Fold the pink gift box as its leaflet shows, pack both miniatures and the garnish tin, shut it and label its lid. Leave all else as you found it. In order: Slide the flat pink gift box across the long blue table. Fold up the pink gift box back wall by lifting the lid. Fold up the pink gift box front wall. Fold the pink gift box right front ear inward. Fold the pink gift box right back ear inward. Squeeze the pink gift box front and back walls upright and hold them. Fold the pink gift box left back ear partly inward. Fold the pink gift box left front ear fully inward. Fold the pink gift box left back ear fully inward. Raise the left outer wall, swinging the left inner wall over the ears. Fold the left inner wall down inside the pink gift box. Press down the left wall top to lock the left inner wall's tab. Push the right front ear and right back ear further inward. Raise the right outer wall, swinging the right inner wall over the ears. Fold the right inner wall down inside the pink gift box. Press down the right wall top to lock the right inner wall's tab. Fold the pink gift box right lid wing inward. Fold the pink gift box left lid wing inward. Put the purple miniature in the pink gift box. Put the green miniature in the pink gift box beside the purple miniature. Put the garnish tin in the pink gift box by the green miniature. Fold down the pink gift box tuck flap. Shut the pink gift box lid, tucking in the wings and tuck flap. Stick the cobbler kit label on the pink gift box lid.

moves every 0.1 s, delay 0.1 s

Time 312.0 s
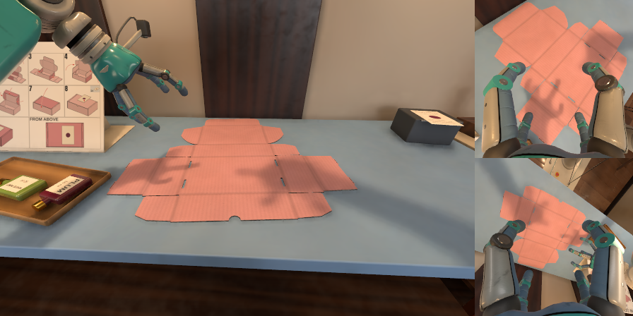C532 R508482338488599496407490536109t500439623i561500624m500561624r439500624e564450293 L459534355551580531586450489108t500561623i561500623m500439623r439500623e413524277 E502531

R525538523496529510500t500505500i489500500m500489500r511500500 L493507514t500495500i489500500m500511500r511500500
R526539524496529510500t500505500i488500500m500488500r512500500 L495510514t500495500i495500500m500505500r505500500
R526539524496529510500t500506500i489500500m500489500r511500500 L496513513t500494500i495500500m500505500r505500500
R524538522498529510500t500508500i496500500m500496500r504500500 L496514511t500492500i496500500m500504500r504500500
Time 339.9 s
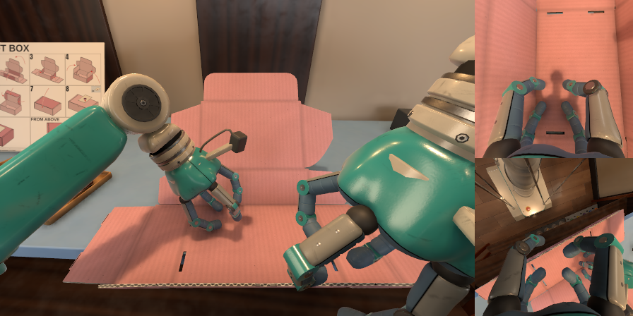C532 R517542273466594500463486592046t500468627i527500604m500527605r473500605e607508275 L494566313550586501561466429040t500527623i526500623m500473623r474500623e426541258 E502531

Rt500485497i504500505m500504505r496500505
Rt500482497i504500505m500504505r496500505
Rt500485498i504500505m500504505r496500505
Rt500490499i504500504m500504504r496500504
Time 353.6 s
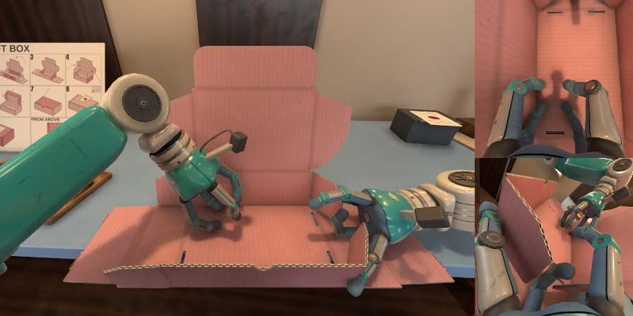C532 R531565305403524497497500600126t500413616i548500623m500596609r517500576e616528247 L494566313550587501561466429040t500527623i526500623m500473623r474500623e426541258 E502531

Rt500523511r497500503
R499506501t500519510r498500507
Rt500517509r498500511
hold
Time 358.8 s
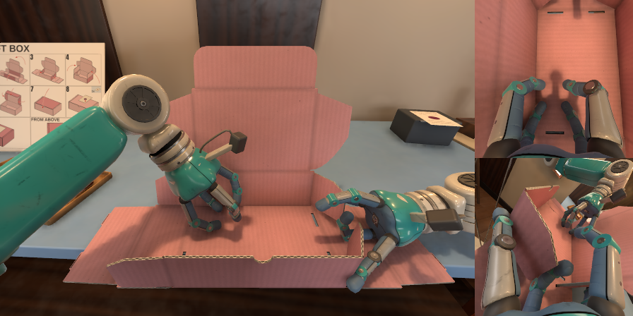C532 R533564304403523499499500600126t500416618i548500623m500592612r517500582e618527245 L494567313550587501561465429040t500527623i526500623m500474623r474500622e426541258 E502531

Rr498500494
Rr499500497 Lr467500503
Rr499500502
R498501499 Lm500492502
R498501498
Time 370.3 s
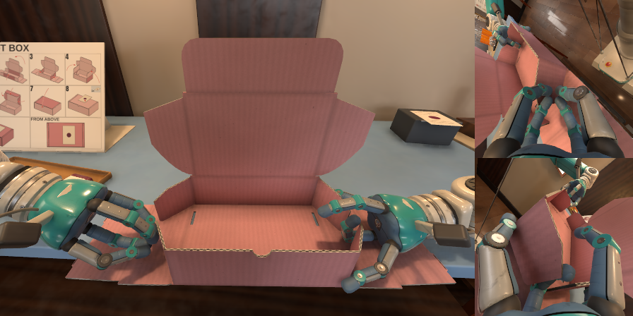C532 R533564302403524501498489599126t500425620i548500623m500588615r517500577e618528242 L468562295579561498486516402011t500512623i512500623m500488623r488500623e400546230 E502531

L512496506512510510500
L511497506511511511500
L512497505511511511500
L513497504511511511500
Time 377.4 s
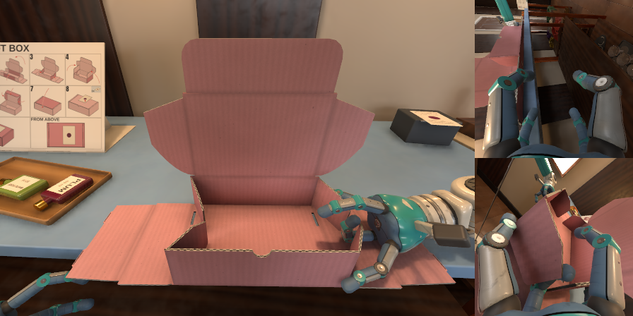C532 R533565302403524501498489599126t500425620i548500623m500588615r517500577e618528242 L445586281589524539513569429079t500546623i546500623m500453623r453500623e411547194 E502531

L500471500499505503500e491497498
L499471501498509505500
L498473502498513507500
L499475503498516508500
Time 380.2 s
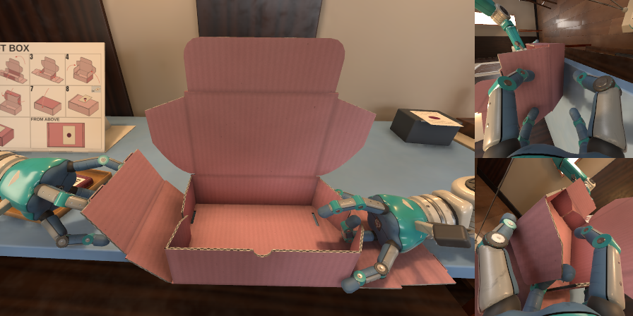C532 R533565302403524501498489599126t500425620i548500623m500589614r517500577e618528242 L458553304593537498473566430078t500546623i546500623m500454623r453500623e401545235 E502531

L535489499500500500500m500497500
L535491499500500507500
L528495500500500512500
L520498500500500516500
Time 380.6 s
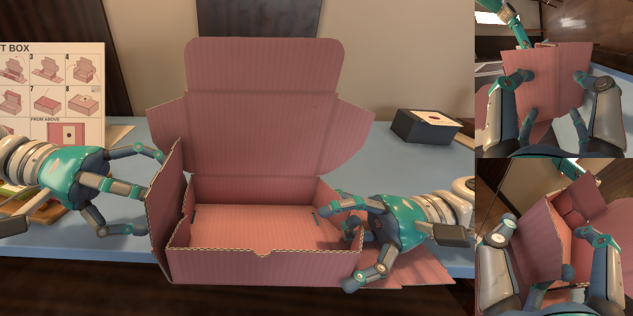C532 R533565302403524501498489599126t500425620i548500623m500589614r517500577e618528242 L471549304593538498472566430080t500546623i546500623m500453623r453500623e405546237 E502531

L515499500500500518500
L512501500500500519500m500501500
L510502500500500519500
L509502500500500519500i502500500m500502500
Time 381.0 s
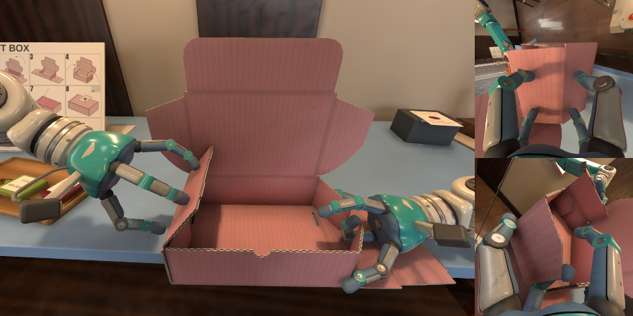C532 R533565302403524501498489599126t500425620i548500623m500589614r517500577e618528242 L478549304580560498456557431081t500546623i546500623m500451623r453500623e405543245 E502531

L508503500500499518500
L507503500500499518500
L506504500500500519500e511492521
L505504500500500519500i502500501e512491522
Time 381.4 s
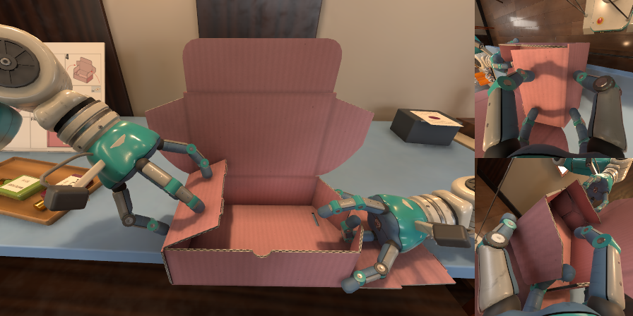C532 R533565302403524501498489599126t500425620i548500623m500589614r517500577e618528242 L481551303558581499441541431080t500546623i546500623m500453623r453500623e408538257 E502531

L505505500500500519500i502500501e507486525
L504505500500500517500e503483526
L502503501500499511500e501488516
hold
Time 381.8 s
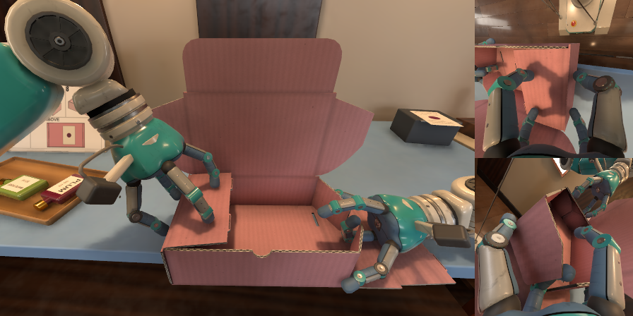C532 R533565302403524501498489599126t500425620i548500623m500589614r517500577e618528242 L482553303536593499432525431079t500546623i547500623m500453623r453500623e410532267 E502531

hold
hold
Rt500489496m500508493r500500504 L501500500
Rt500481490m500514488r499500506
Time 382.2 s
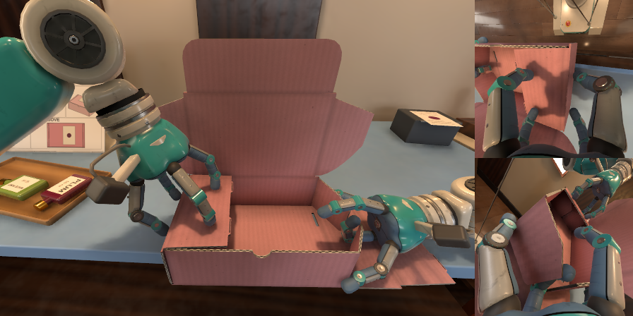C532 R533565302403524501498488599126t500424620i548500623m500590614r518500577e618528242 L482553304534594499432524430079t500546623i548500623m500453623r453500623e410532267 E502531

Rt500481488m500513488r499500508 Li499500500
Rt500483486m500508492r497500508
Rt500489490m500501499r495500507
Rm500498502r494500504 Li499500500
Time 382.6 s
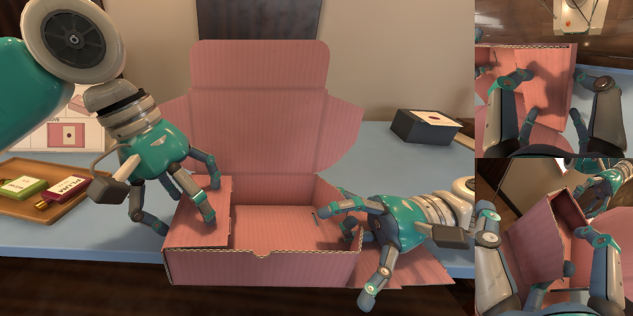C532 R533565302403525502498487599126t500401606i548500623m500600605r519500581e618528242 L482553303534594499432524430079t500546623i548500623m500453623r453500623e410532267 E502531

Rm500498502r492500503
Rr492500503
Rr492500503 Li499500500
R501506499r493500505 Li498500500
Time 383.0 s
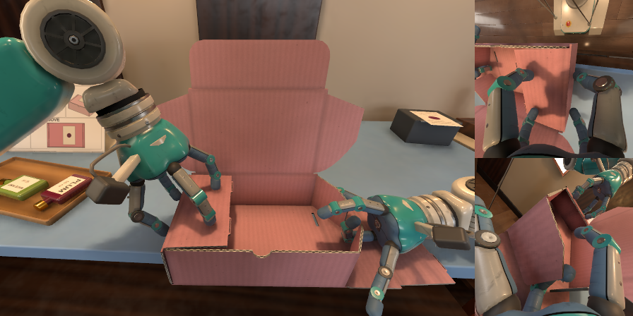C532 R533565302403524502498487599126t500398602i548500623m500598606r517500575e618528242 L482553303534594499432524430079t500546623i547500623m500453623r453500623e410532267 E502531

Rr494500509
Rr495500514
R501506499498500502500
R501506500495500502500r494500514
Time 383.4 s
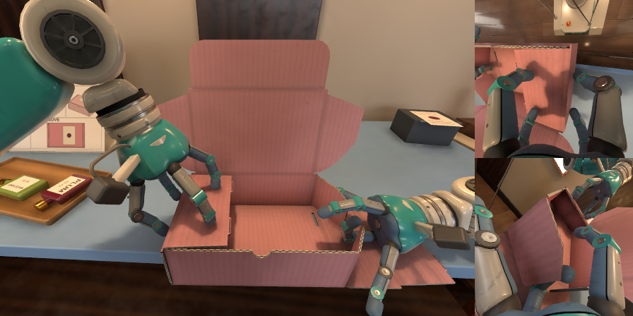C532 R533565302403524501498488599126t500398602i548500623m500598606r518500578e618528242 L482553303535594499432524430079t500546623i547500623m500453623r453500623e410532267 E502531

R501506501492500502500r493500514
R501506502490500502500 Li498500500
R501506502491500501500r493500510
R501506501494500501500r493500505
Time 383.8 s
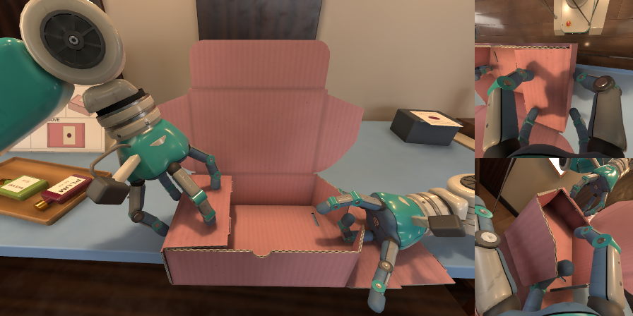C532 R533565303403524499498500600126t500398602i548500623m500598606r518500583e618527244 L482553303535594499432524430079t500546623i547500623m500453623r453500623e410532267 E502531

Rr492500502
Li497500500
Rr492500502
L500500501501500499500
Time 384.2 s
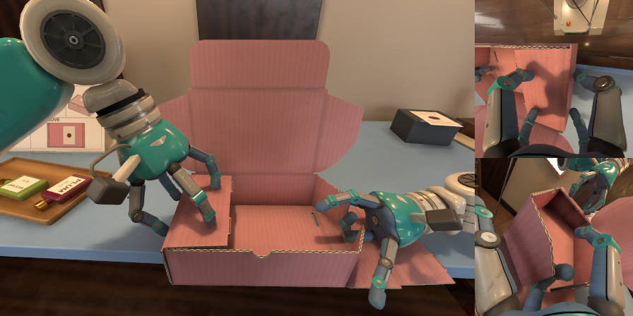C532 R533565303403524498498502600126t500398603i548500623m500598606r517500577e618527245 L482553303535594499432524430079t500546623i547500623m500453623r453500623e410532267 E502531

Rr494500507 L498497501501500495500
Rr495500512 L496495501500500490500
Rr495500514 L495494500500500487500
Rr495500514 L496494501500500487500
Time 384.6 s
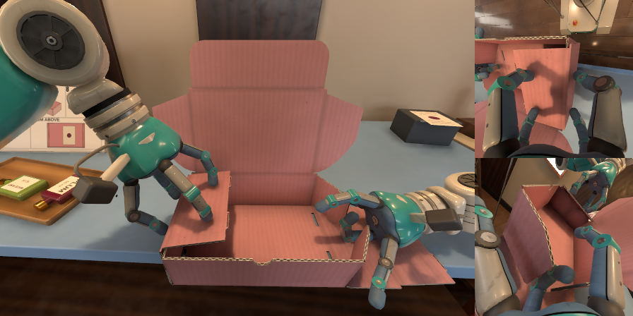C532 R533565303403524498498502600126t500398603i548500623m500598606r517500576e618527245 L481552303544590499435531431079t500546623i546500623m500453623r453500623e408534264 E502531

Rr494500514 L498496501500500492500
Rr493500513 L500498501500500497500
Rr493500510
Rr493500506 Li500500501
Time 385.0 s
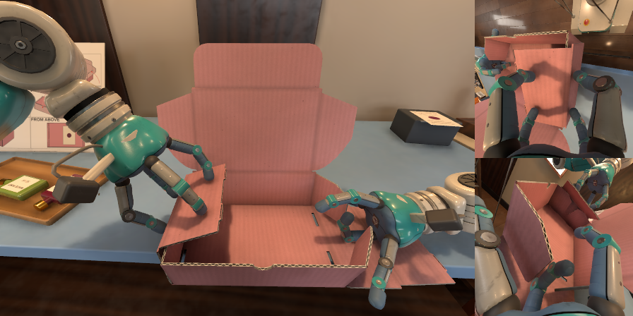C532 R533565303403524498498502600126t500398603i548500623m500598606r518500583e618527245 L480550304553585499439538430079t500546623i545500623m500453623r453500623e405536260 E502531

Rr492500502 L501500501500500501500i501500500
L504503501500500508500
Rr492500502 L507507502500500516500i501500500
Rr493500504 L507508502500500519500
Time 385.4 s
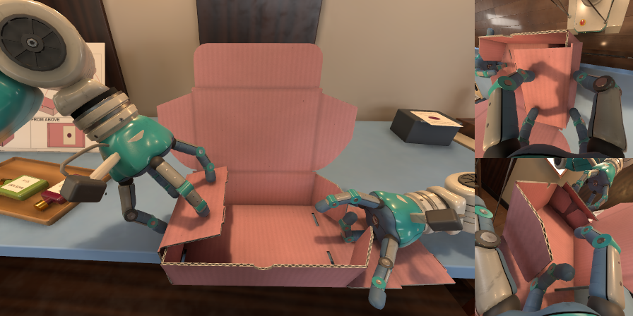C532 R533565303403524498498502600126t500398603i548500623m500598606r517500577e618527245 L481551304546589499436533431079t500546623i546500623m500453623r453500623e406535262 E502531

Rr494500507 L506509502500500520500e509480528
Rr495500511 L504510501501500520500e505473532
Rr495500514 L503512501501500520500e507472531
Rr494500514 L502518501500500519500e512477525
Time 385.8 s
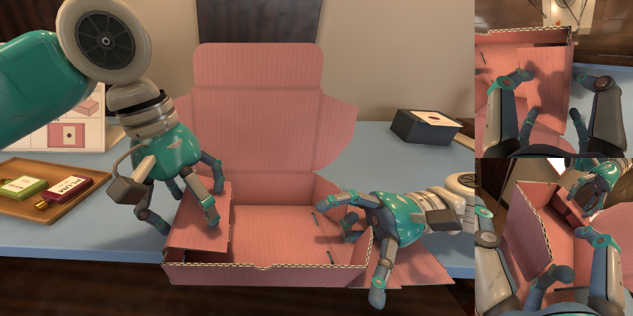C532 R533565303403524498498502600126t500398603i548500623m500598606r517500576e618527245 L483555304519598500429514431079t500546623i547500623m500453623r453500623e410526274 E502531

Rr494500514 L501523501500500517500e512483518
Rr493500513 L492525500500499511500i498500501e500490508
Rr493500511 L482526500i496500501e488498498
Rr493500506 L481525500i494500502
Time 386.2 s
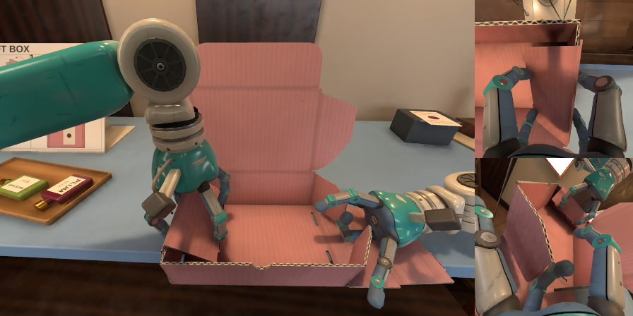C532 R533565304403523498498501600126t500398603i548500623m500598606r518500583e617527245 L483560305505600501428504431084t500546623i553500621m500449622r453500623e412518282 E502531

Rr493500502 L483524499i491500503m500506501
Li488500504m500509501
Rr493500502 Li486500504m500510501
Rr493500503 L486521498i485500504m500511502
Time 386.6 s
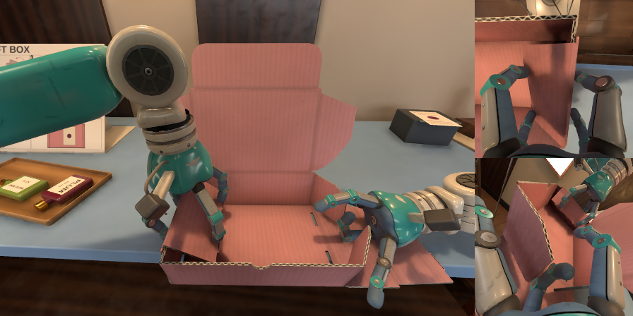C532 R533565304403523498498501600126t500398603i548500623m500598606r517500577e617527245 L482560305508600500428506431086t500546623i554500621m500447622r453500623e410518282 E502531

Rr493500505 L492514498i483500504m500513502
Rr494500509 L499505498500500508500i482500504m500514502
Rr495500513 L499497498501501502500i481500503m500515501
Rr495500514 L497490498501501494500i481500501m500515500
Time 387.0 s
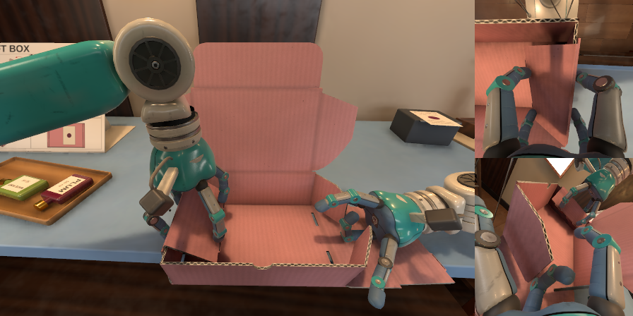C532 R533565303403524498498501600126t500398603i548500623m500598606r516500575e617527245 L483559305506600499428504431082t500546623i551500624m500450624r453500623e413517282 E502531

Rr494500514 L495487500501500487500t500498500i493500500m500507500r504500500
Rr494500514 L496488500500500484500t500490499i490500497m500511498r516500499
R501506499503500502500 L497490500500501483500t500501500i505500498m500493500r500500501
R500506498506500502500r493500509 L498491501500501483500i507500498r497500500
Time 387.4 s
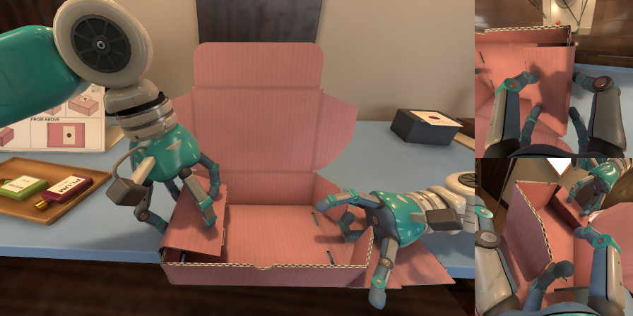C532 R533565303403524498498501600126t500398603i548500623m500598606r518500583e618527245 L482555304526597499430518431065t500542623i539500624m500464623r458500623e405519278 E502531

R500507498507500501500r493500503 L497491500500500482500t500506500i510500499m500490500r494500500
R500507497506500501500 L496492501500500483500t500502500i508500499r496500499
Rr492500502 L497495501500500490500i504500499
R500506499501500502500r492500502 L499498501500500497500i501500500
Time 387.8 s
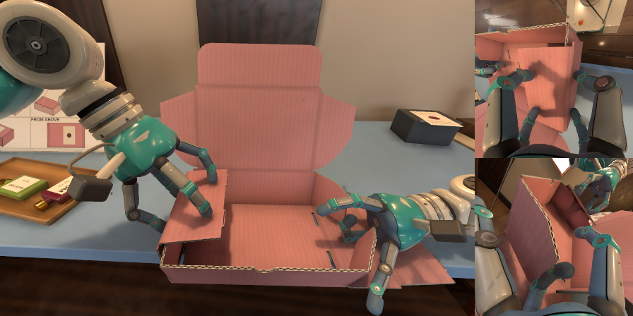C532 R533565303403524501499491600126t500398603i548500623m500598606r517500578e618528243 L481551304550587499437535431080t500547623i549500623m500454623r452500623e395523269 E502531

Li498500500m500499500r501500500
Rr494500507
Rt500517514m500498502r495500512 Lr502500500
Rt500526519m500490508r495500514 Lt500499500
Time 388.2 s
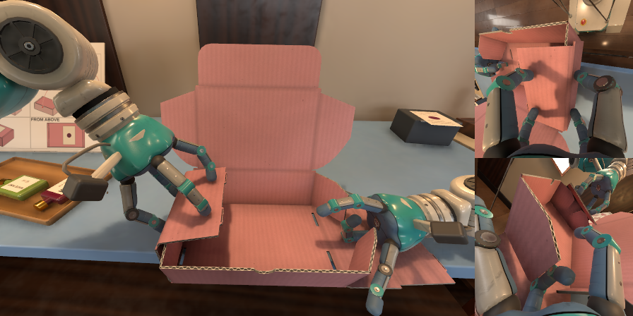C532 R533565303403524501499491600126t500398603i548500623m500598606r516500574e618528242 L481551304550587499437535431080t500547623i548500623m500454623r452500623e395523269 E502531

Rm500489509r495500514 Li499500501
Rt500514508m500484512r494500514
Rt500511506m500482512r493500513 Lr503500501
Rt500513507m500482512r493500510
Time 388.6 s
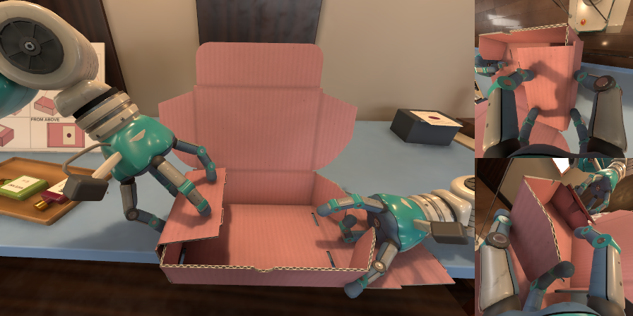C532 R533565303403524501499491600126t500418618i548500623m500595610r518500582e618528242 L481551304550587499437535431080t500547623i547500623m500453623r452500623e395523269 E502531

Rt500515508m500482511r493500506
Rt500516508m500481511r493500502 Lt500499500r503500500
Rt500518508m500481510
hold
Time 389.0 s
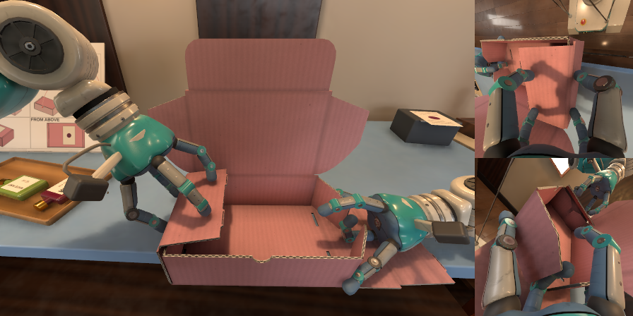C532 R533565303403523500498491600126t500422622i548500623m500586616r517500579e618528242 L481551304550587499437535431080t500547623i547500624m500453623r453500624e395523269 E502531

hold
R498507498
Lr502500499
Rt500494497m500504497r500500502
Rt500492495m500508494r501500503
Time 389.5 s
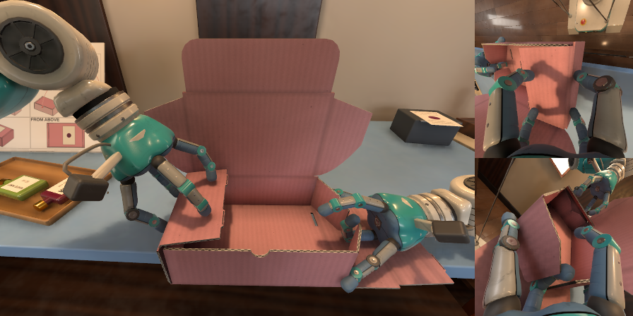C532 R533565303403523500498491600126t500423622i548500623m500586616r517500578e618528242 L481551304550587499437535431080t500547623i547500624m500453623r453500623e395523269 E502531

Rt500488492m500510492r501500504
Rt500490492m500509493r499500506 Lr502500500
Rt500499499m500504497r497500505
Rt500505504m500497503r495500504
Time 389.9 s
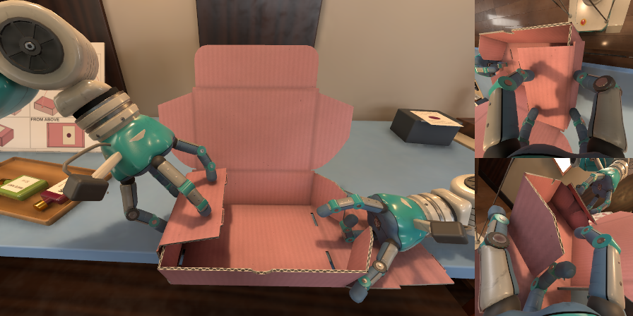C532 R533565303403525501498491600126t500411614i548500623m500597607r519500580e618528242 L481551304550587499437535431080t500547623i547500624m500453623r454500623e395523269 E502531

Rt500507506m500494505r494500503
Rm500493505r492500503
Rt500503502m500490507r492500503 Lt500501500
Rt500504502m500487509
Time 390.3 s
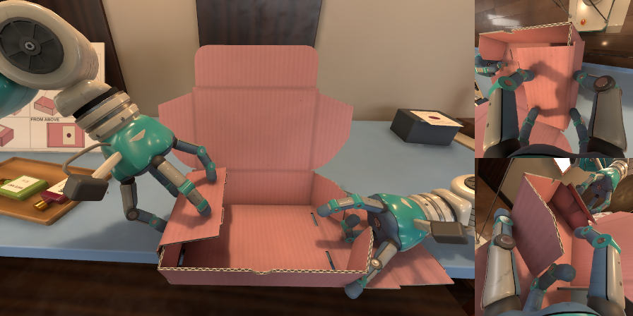C532 R533565303403525501499491600126t500417619i548500623m500594610r517500575e618528242 L481551304550587499437535431080t500547623i547500624m500453623r454500623e395523269 E502531

Rt500506503m500483511r494500509
Rt500508504m500482511r495500514 Lr502500501
Rt500510505m500481511 Lt500499500
Rt500511505m500482510r494500514
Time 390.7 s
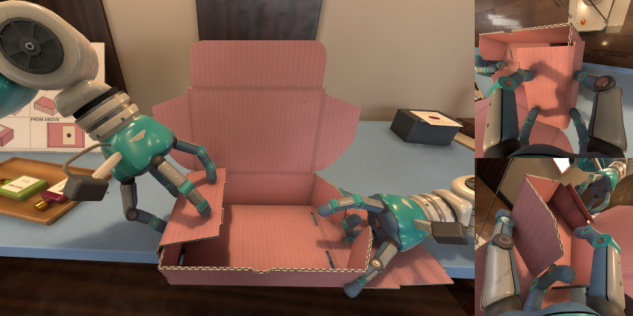C532 R533565303403524501499490600126t500419620i548500623m500588614r518500578e618528242 L481551304550587499437535431080t500547623i547500624m500453623r453500623e395523269 E502531

Lr502500500
hold
hold
hold
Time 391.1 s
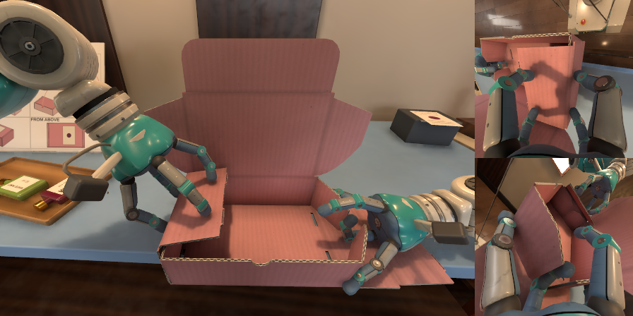C532 R533565303403524501499490600126t500421620i548500623m500586616r518500581e618528242 L481551304550587499437535431080t500547623i547500624m500453623r454500623e395523269 E502531

hold
Rt500497499m500505497r499500498 Lr501500500
Rt500496498m500508494r498500496
Rt500495497m500511492r497500496
Rm500509492r496500498
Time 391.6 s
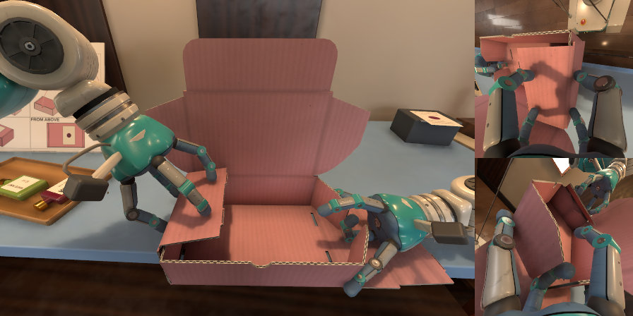C532 R533565303403524501499491600126t500418619i548500623m500589613r518500578e618528242 L481551304550587499437535431080t500547623i547500624m500453623r454500623e395523269 E502531

Rt500499499m500504497r496500503
Rt500502501m500497503r496500509
Rt500503502m500494505r496500514
Rt500503502m500493506r495500514
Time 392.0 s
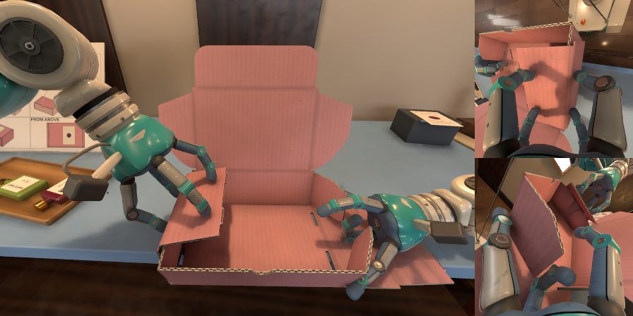C532 R533565303403525501499491600126t500416618i548500623m500597608r517500574e618528242 L481551304550587499437535431080t500547623i547500624m500453623r453500623e395523269 E502531

Rt500503502m500493505r494500515 Lr501500499
Rt500505503m500491506r493500514
Rt500506503m500490507r493500511
Rt500506503r493500507
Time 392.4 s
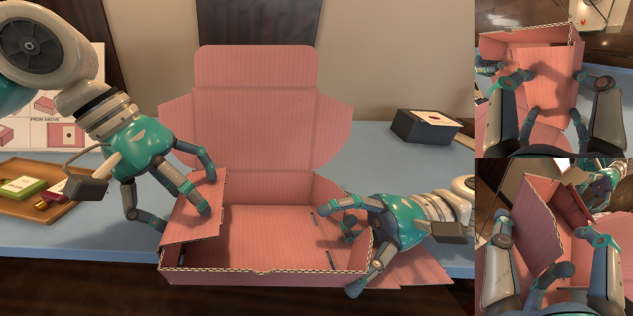C532 R533565303403525501499491600126t500418619i548500623m500593610r519500582e618528242 L481551304550587499437535431080t500547623i547500624m500453623r453500623e395523269 E502531

Rr492500503
Rr492500503 Lr501500500
Rt500501501m500498502r496500501
Rt500498498m500493505r499500501
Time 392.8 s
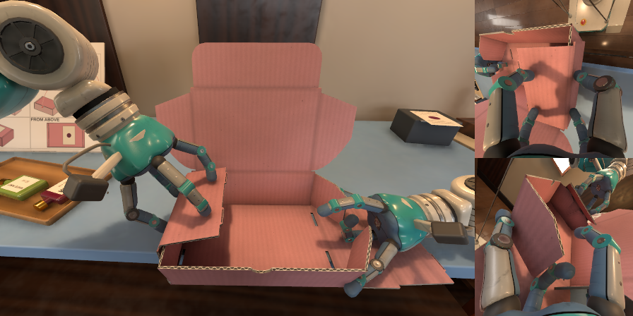C532 R533565303403524501499490600126t500418619i548500623m500593611r518500577e618528242 L481551304550587499437535431080t500547623i547500624m500453623r453500623e395523269 E502531

Rt500497498m500493505r499500503 Lr501500501
Rt500497498m500493505r498500506
Rt500500499r497500508
Rt500502501r496500509
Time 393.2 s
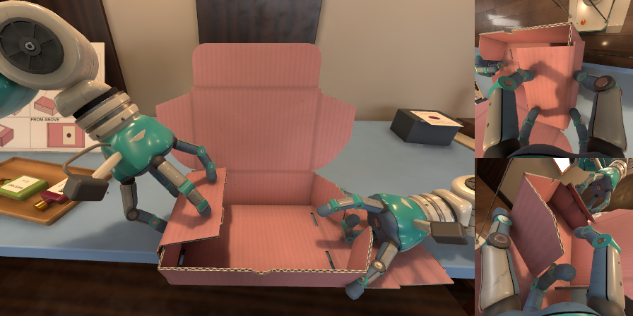C532 R533565303403525502499491600126t500416617i548500623m500593611r519500579e618528242 L481551304550587499437535431080t500547623i547500624m500453623r453500623e395523269 E502531

Rr494500509
hold
Lr502500500
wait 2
Rt500491494m500505496r498500499
Rt500481485m500507494r497500498
Rt500482485m500507493r496500498
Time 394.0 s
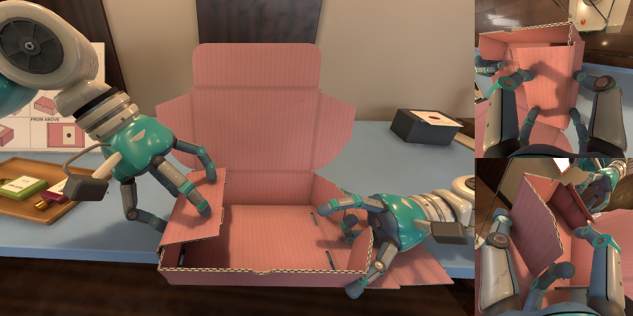C532 R533565303403524502499491600126t500412615i548500623m500595610r518500578e618528242 L481551304550587499437535431080t500547623i547500624m500453623r453500623e395523269 E502531

Rt500490490m500504496r495500501
Rm500501499r495500506
Rr495500511
Rt500498498m500499501r495500514
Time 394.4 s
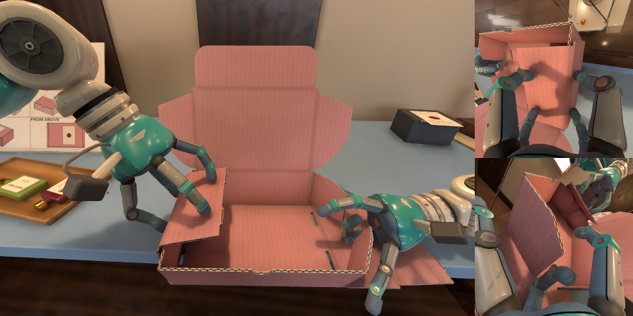C532 R533565303403525501499491600126t500401605i548500623m500599605r517500574e618528242 L481551304550587499437535431080t500547623i547500624m500453623r453500623e395523269 E502531

Rr495500514
Rr494500515
Rm500499501r493500514
Rr493500511
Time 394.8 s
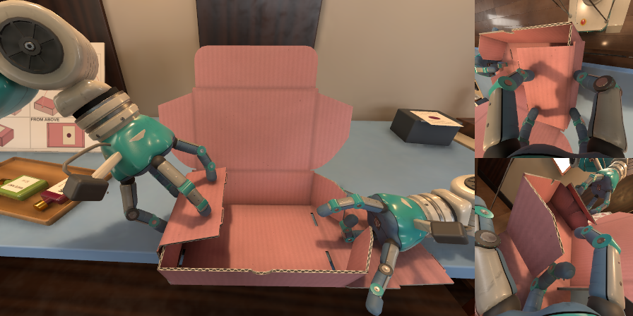C532 R533565303403525501499491600126t500398603i548500623m500599606r518500580e618528242 L481551304550587499437535431080t500547623i547500624m500453623r453500623e395523269 E502531

Rr493500506
R499506498t500517514m500498502r495500503
Rt500525519m500492507r497500498
Rr496500498
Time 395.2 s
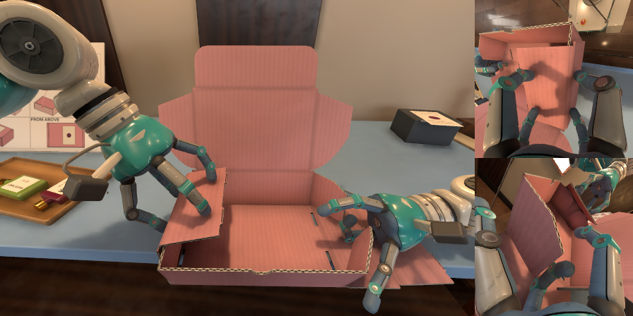C532 R533565303403524501499491600126t500405610i548500623m500597607r518500581e618528242 L481551304550587499437535431080t500547623i547500624m500453623r453500623e395523269 E502531

Rt500513508r495500499 Lr501500499
Rt500508504m500492506r494500501
Rt500508504r494500505
Rt500508505r494500511
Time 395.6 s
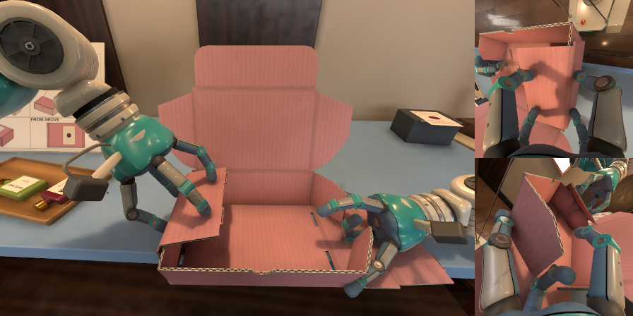C532 R533565303403525501499491600126t500419619i548500623m500594610r517500573e618528242 L481551304550587499437535431080t500547623i547500624m500453623r453500623e395523269 E502531

Rt500509505r495500514
Rt500511506r495500514
Rr494500514
Lr501500501
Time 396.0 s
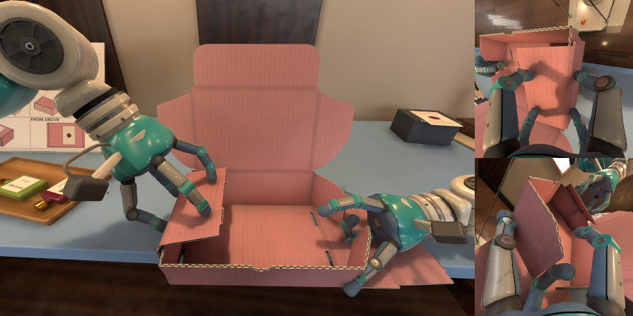C532 R533565303403524501498491600126t500420620i548500623m500594610r518500579e618528242 L481551304550587499437535431080t500547623i547500624m500453623r453500622e395523269 E502531

hold
Lr502500501
Rt500494496m500503497r498500497
Rt500485489m500506495r497500496
Rt500480484m500507493
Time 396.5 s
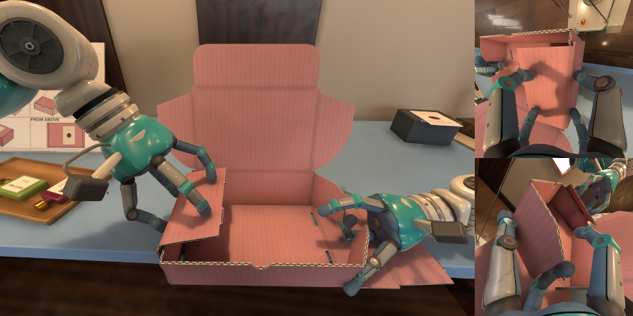C532 R533565303403524500498491600126t500418619i548500623m500595609r518500578e618528242 L481551304550587499437535431080t500547623i547500624m500453623r453500623e395523269 E502531

Rt500484486m500505495r496500500
Rm500501500r496500505
Rt500498498m500498502r495500510
Rr495500514
